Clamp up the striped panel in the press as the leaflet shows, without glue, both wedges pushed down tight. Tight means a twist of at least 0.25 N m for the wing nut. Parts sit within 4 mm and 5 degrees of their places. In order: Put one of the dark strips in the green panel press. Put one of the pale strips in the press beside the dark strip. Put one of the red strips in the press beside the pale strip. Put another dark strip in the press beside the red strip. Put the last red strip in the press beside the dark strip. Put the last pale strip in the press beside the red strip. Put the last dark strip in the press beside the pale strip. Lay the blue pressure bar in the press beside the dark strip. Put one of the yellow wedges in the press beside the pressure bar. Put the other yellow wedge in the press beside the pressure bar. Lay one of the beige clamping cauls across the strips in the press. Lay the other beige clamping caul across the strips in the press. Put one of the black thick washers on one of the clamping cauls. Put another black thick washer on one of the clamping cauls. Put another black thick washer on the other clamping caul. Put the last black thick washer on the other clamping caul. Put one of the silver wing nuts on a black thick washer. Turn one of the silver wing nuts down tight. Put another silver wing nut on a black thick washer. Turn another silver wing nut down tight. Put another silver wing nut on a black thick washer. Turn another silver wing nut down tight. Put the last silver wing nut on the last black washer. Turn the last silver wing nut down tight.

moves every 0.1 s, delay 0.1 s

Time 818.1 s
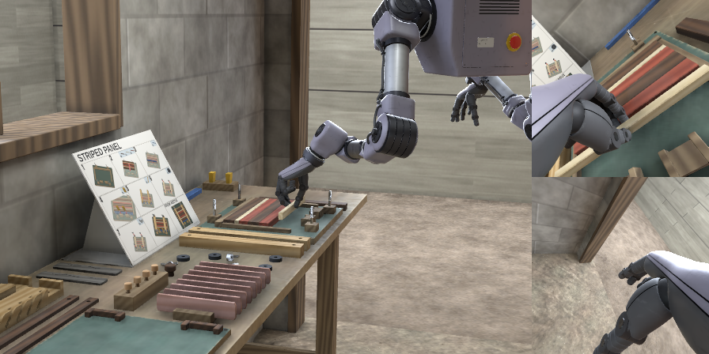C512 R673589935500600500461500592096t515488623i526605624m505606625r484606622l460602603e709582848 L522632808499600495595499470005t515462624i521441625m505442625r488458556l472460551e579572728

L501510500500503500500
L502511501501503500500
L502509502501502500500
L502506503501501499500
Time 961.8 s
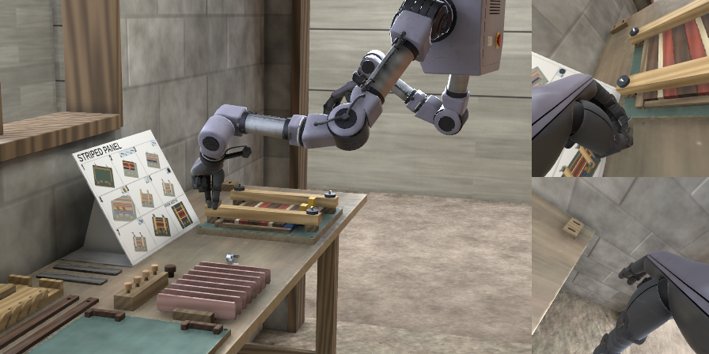C512 R570589941500600500412500547096t515488623i526605624m505606625r484606622l460602603e651582895 L471622769500600500527500404009t515468625i521442626m505446625r488457556l472461551e552567731

B495480500
hold
hold
L498497499 B500500500
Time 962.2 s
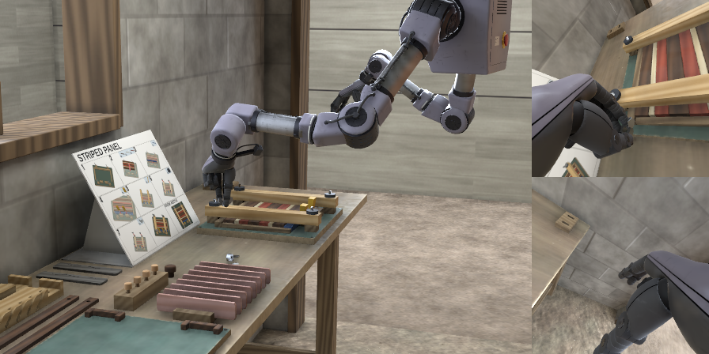C512 R575589947500600500412500547096t515488623i526605624m505606625r484606622l460602603e658582903 L475622775500600500527500404009t515468625i521442626m505446625r488457556l472461551e558567739

L498489505
L496482514500501500500
L486485526500502500500
L479492539500503500500
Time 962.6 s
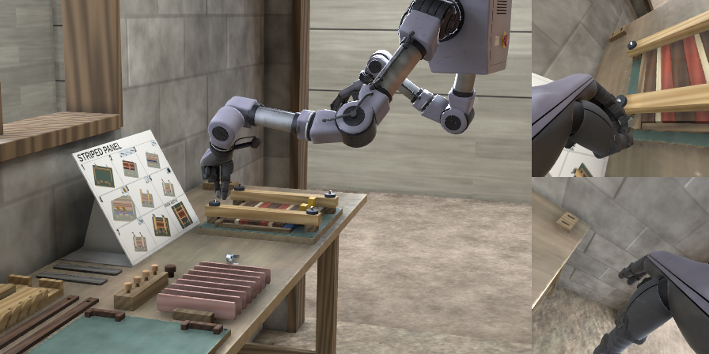C512 R575589946500600500412500547096t515488623i526605624m505606625r484606622l460602603e658582903 L474617778500600500526500403009t515468625i521442626m505446625r488457556l472461551e557566740

L479499544500503500500
L483502538500503500500t501486496i499508497l500499500
L489507525t501485496i499509497m500506497
L493510515499501501500t501484495
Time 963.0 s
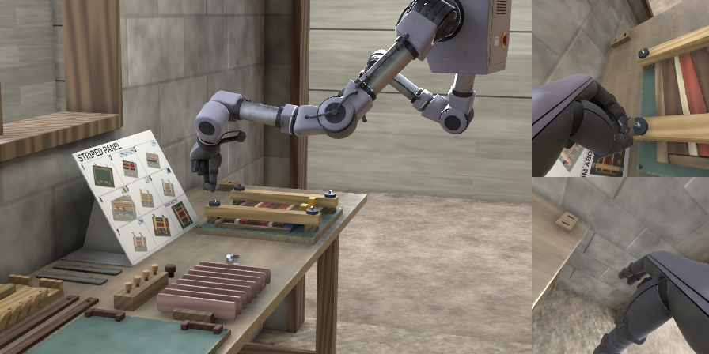C512 R575589947500600500412500547096t515488623i526605624m505606625r484606622l460602603e658582903 L465617795501600500522500402009t515468625i521442626m505446625r488457556l472460551e548565759

L497508507499501501500t501487496i499508497
Lt501488497m500505498
Lt502489497
Li499507497
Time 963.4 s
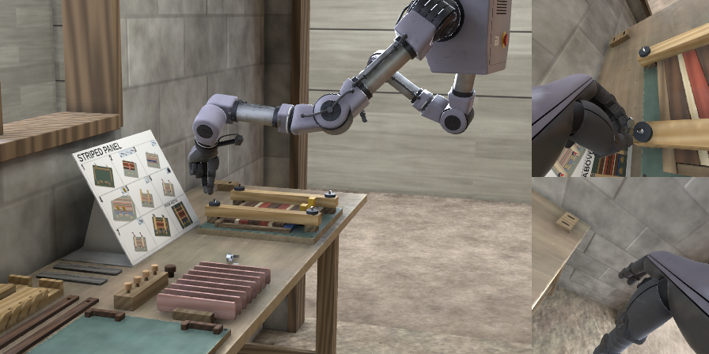C512 R574589947500600500412500547096t515488623i526605624m505606625r484606622l460602603e658582903 L464620798500600500521500402009t515468625i521442625m505446625r488457556l472460551e546564765

hold
hold
hold
L499501499
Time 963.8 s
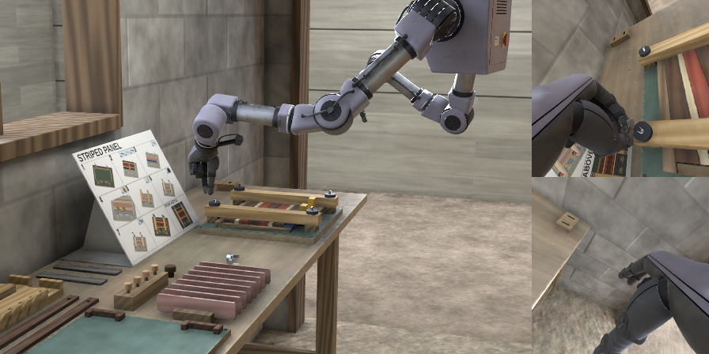C512 R575589947500600500412500547096t515488623i526605624m505606625r484606622l460602603e658582903 L464620798500600499521500402009t515469625i521442625m505446625r488457556l472460551e546564765

hold
hold
hold
L506503503500515500500
L511507506500527500500
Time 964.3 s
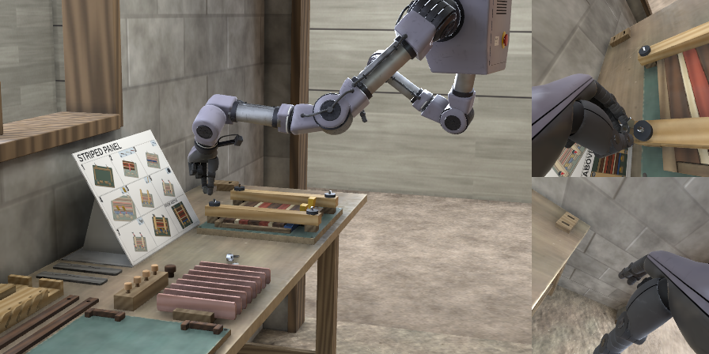C512 R575589947500600500412500547096t515488623i526605624m505606625r484606622l460602603e658582903 L464620798500600500521500402009t515469625i521442625m505446625r488457556l472460551e545563765

L508506506501520500500
L503505503t501486496i499508497m500505497
L501504500t500487497i499507498m500504498
L500503500t500488497
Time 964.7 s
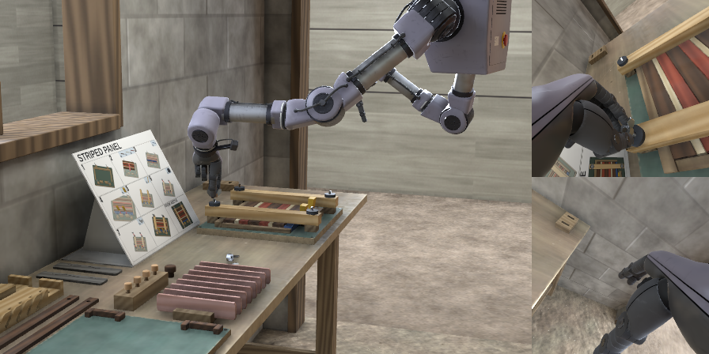C512 R574589947500600500412500547096t515488623i526605624m505606625r484606622l460602603e658582903 L467622799499600500494500400009t515469625i521442625m505447625r488457556l472460551e541559769

L500502500
L500503500
L500503500
L500502500
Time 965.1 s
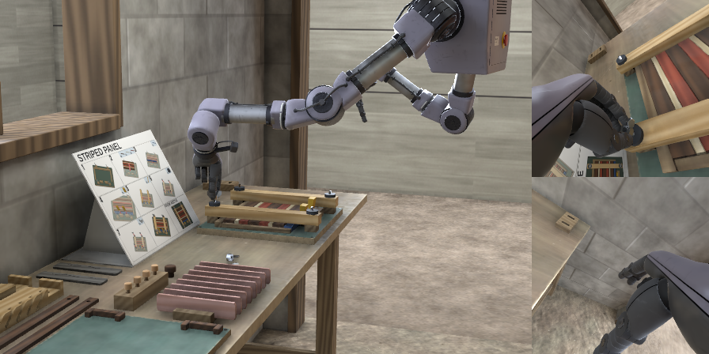C512 R575589947500600500412500547096t515488623i526605624m505606625r484606622l460602603e658582903 L467624799500600500495500400009t515468625i521442625m505446625r488457556l472460551e541559770

hold
hold
L500501501
L500502501
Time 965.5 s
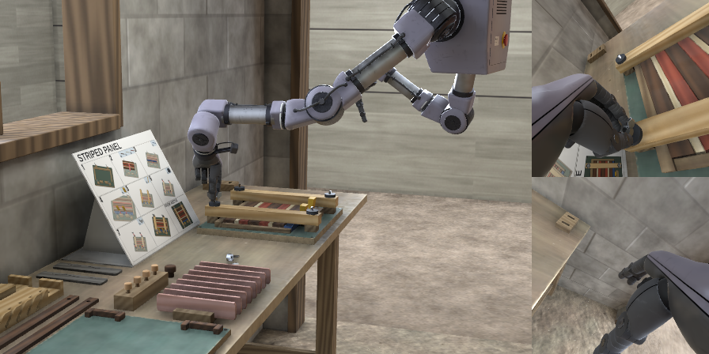C512 R574589947500600500412500547096t515488623i526605624m505606625r484606622l460602603e658582903 L467624799500600500495500400009t514469625i521442625m505446625r488457556l472460551e540558770

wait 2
Lt501494499i500503499m500502499
Lt500499500i500499500m500500501
Lt500501500m500499500
L500501500i500499500m500499500
Lt500500499i500499500m500498499
Lt500501500i500498500
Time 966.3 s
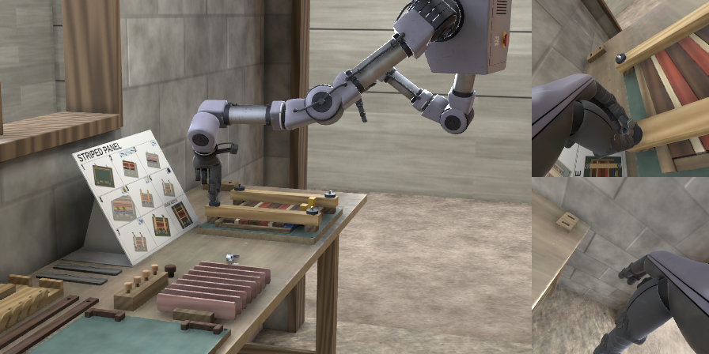C512 R574589947500600500412500547096t515488623i526605624m505606625r484606622l460602603e658582903 L467625799500600500495500400012t514471625i521442625m505445626r488457556l472460551e540558770

Lt500504499i500495500m500495500
Lt500507499i501492500m500489500r500502505l500502504
Lt501508499i501490500m500486500r500503506l501502505
Lt501508500i501490500m500487500r500503507l501502506
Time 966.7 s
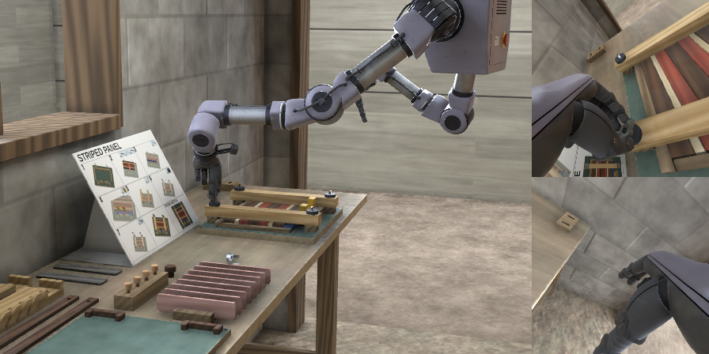C512 R575589947500600500412500547096t515488623i526605624m505606625r484606622l460602603e658582903 L467625800500600500495500400021t514474625i522437625m505440625r488458556l472460552e540558770

Lt500504500r500501506l500501504
Lt500501500m500496500l500500503
Lt500499500l500500502
Lr500500501
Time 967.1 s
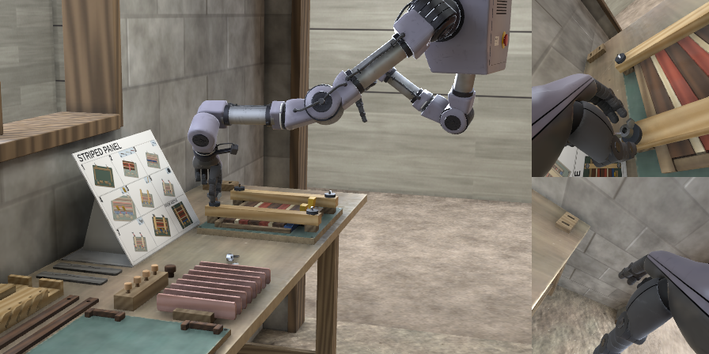C512 R575589947500600500412500547096t515488623i526605624m505606625r484606622l460602603e658582903 L467625799500600500495500400038t515481624i523427625m505427625r489460565l473462558e540558770

L501499502r500500501
L504497505
L503497505500500499500
L498498501
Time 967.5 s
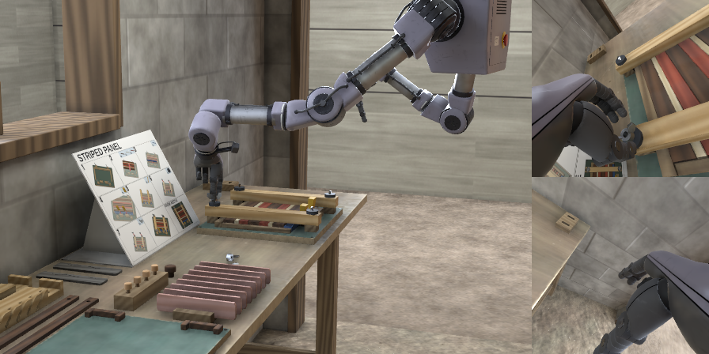C512 R574589947500600500412500547096t515488623i526605624m505606625r484606622l460602603e658582903 L468624801500600500495500400038t515480624i523427625m505427625r489460566l473462559e541559770

L489498502500498500500
L484499506500494500500
L485500513500491500500
L491500518500490500500
